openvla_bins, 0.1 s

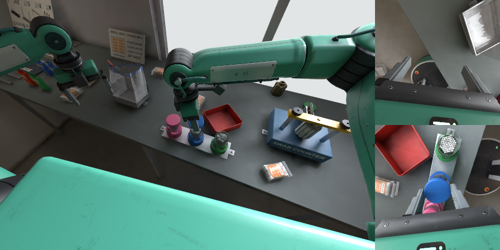R 29 -15 513, 22 56 79, 1 81 -58, 54. L -346 -106 542, 0 58 81, 87 -40 29, 110. Base. Camera 538, 0 -58 -81

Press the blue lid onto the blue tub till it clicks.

129 129 128 128 128 128 112 128 128 128 128 128 128 255 128 128 128
